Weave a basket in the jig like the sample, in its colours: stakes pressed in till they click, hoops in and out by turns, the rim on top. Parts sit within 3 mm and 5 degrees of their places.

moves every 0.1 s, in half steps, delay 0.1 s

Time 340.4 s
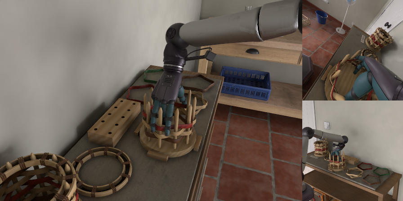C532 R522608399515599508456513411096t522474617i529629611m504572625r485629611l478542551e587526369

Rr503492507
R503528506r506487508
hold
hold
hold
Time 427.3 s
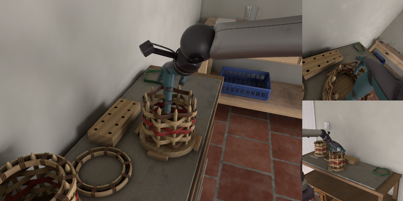C532 R515590400484599504492495599096t516473616i524627613m505572625r485630611l478542551e607522334

R502512502
R504514499
R504514499
R504514499
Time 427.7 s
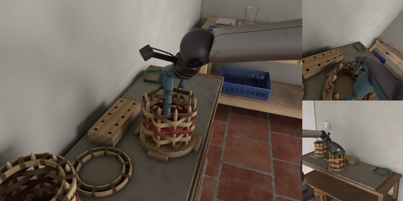C532 R515593400484599504492495599096t516473616i524628613m505572625r485630611l478542551e606523334

R502512502
R502512502i500503497
Ri500506495
Ri500506495
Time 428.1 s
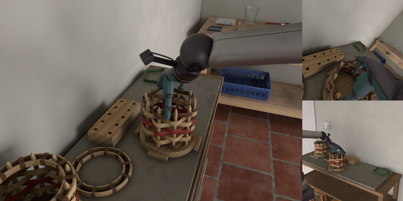C532 R515595400484599504491494599096t516472616i524629611m505572625r485630611l478542551e606523333

Rt501499499i499506495
R502500502t500498499i500502498
Ri500497502r500499501
Rt498499499i500495504r500499500
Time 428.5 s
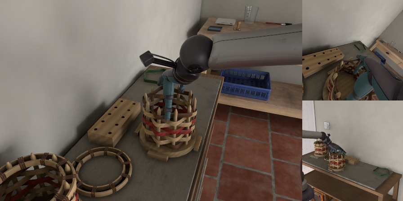C532 R515596400484599504491495599096t516472616i524634607m505572625r485630611l478542551e606524333

Rt496499499
Rt495500499i500498502
Rt499501500i500497502
Rt502500500i500496503
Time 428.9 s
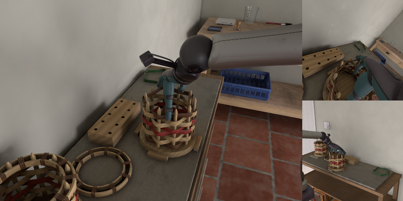C532 R515596400484599504492495599096t513471615i524631610m505572625r485630610l478542551e605524333

Rt504502502i500501499r501495504
Rt510510505i498493505
Rt515515506r501495504
Rt515518506i497493504r502492505
